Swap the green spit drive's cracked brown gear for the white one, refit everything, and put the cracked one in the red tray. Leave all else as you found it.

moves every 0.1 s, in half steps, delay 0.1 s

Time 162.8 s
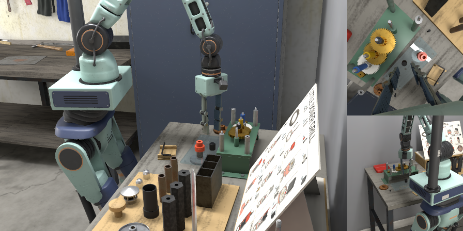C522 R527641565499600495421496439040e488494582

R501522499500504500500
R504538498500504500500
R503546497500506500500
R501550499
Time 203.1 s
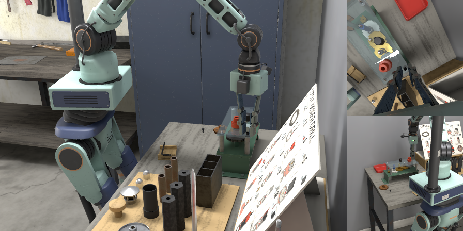C522 R552627528500600500588500453019e486502547

R500502500500392500500
R501502499500394500500
R500502500500394500500
R500502500500394500500
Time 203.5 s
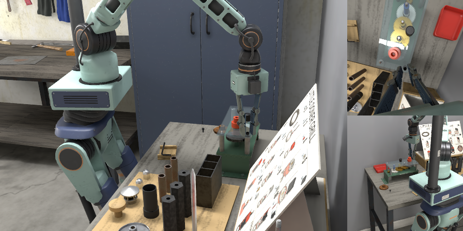C522 R552627528500600499595500531019e483504540

R499502501500400500500
R500502500500438500500
R500502500500478500500
hold
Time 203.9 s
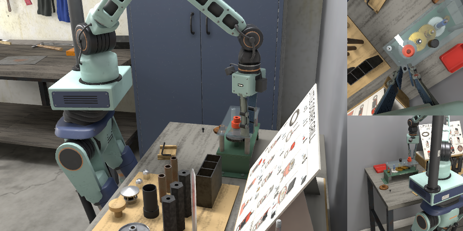C522 R552627528500600499562500578019e480506535

hold
R500502500500502500480
hold
hold
R500500500
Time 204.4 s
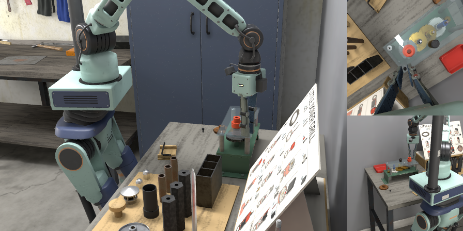C522 R552627528500600499562500578013e480506535

hold
hold
hold
hold
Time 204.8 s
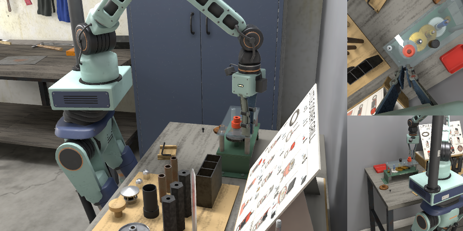C522 R552627528500600499562500578008e480506535

R500500500500544500500
R500500500500590500500
R500500500500606500500
R500500500500606500500
